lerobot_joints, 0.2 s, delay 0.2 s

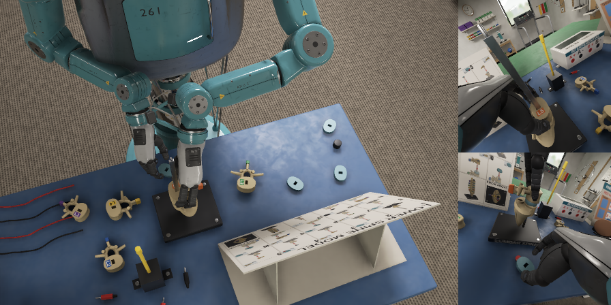R joints -15 13 -35 121 -29 -67 77, 323 -105 33, 16 30 -94, 87 -49 -1, 25, tips 15 19 124, 15 75 125, 6 43 74. L joints 62 10 -88 96 22 -72 95, 452 -89 139, 0 -29 -96, -100 4 -1, 49, tips 16 -14 124, 23 -80 125, 6 -77 125. Torso joints 392. Base. Camera 921 -143 1151, -45 17 -87, 32 95 1
{"right_j1.pos": -15.4, "right_j2.pos": 12.8, "right_j3.pos": -34.6, "right_j4.pos": 120.7, "right_j5.pos": -29.0, "right_j6.pos": -67.0, "right_j7.pos": 76.5, "right_grip.pos": 26, "right_thumb_x.pos": 15.1, "right_thumb_y.pos": 19.0, "right_thumb_z.pos": 124.0, "right_index_x.pos": 15.2, "right_index_y.pos": 74.8, "right_index_z.pos": 124.9, "right_middle_x.pos": 5.9, "right_middle_y.pos": 43.5, "right_middle_z.pos": 73.7, "left_j1.pos": 62.4, "left_j2.pos": 9.5, "left_j3.pos": -87.6, "left_j4.pos": 95.8, "left_j5.pos": 21.5, "left_j6.pos": -72.3, "left_j7.pos": 94.9, "left_grip.pos": 51, "left_thumb_x.pos": 16.0, "left_thumb_y.pos": -14.2, "left_thumb_z.pos": 124.4, "left_index_x.pos": 23.2, "left_index_y.pos": -79.6, "left_index_z.pos": 125.4, "left_middle_x.pos": 6.0, "left_middle_y.pos": -77.1, "left_middle_z.pos": 125.2, "t1.pos": 391.6, "forward.pos": 0.0, "left.pos": 0.0, "turn_left.pos": 0.0}

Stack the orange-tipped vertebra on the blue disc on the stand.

{"right_j1.pos": -13.7, "right_j2.pos": 13.3, "right_j3.pos": -36.3, "right_j4.pos": 116.1, "right_j5.pos": -29.7, "right_j6.pos": -64.8, "right_j7.pos": 80.0, "right_grip.pos": 29, "right_thumb_x.pos": 15.1, "right_thumb_y.pos": 17.3, "right_thumb_z.pos": 124.2, "right_index_x.pos": 15.2, "right_index_y.pos": 76.2, "right_index_z.pos": 125.0, "right_middle_x.pos": 5.5, "right_middle_y.pos": 43.5, "right_middle_z.pos": 74.4, "left_j1.pos": 62.4, "left_j2.pos": 9.5, "left_j3.pos": -87.6, "left_j4.pos": 95.7, "left_j5.pos": 21.5, "left_j6.pos": -72.2, "left_j7.pos": 94.9, "left_grip.pos": 62, "left_thumb_x.pos": 15.0, "left_thumb_y.pos": -9.4, "left_thumb_z.pos": 124.5, "left_index_x.pos": 23.3, "left_index_y.pos": -83.9, "left_index_z.pos": 125.5, "left_middle_x.pos": 5.9, "left_middle_y.pos": -83.5, "left_middle_z.pos": 125.2, "t1.pos": 391.9, "forward.pos": 0.0, "left.pos": 0.0, "turn_left.pos": 0.0}
